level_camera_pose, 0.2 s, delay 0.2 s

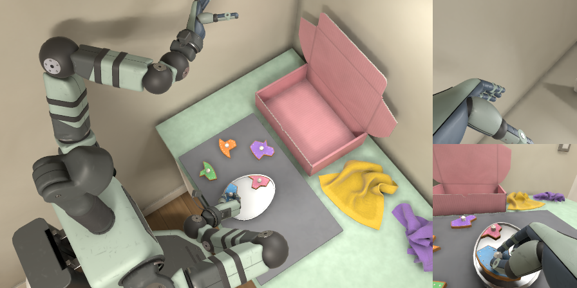R -59 1409 454, 3 70 71, 100 -1 -4, 4, tips 13 26 104, 13 49 106, 6 36 59, -8 34 52. L -40 827 748, 92 -15 35, 36 6 -93, 81, tips 13 10 103, 18 -89 104, 3 -89 105, -11 -90 102. Camera 1473, -7 91 41, 100 8 0
R485852364503570571600499496004t500500500i500500500m500500500r500500500 L490707437592485535536506407081t500500500i500500500m500500500r500500500

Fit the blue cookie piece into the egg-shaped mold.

R485856363502570571600499497000t501503500i501497499m500500501
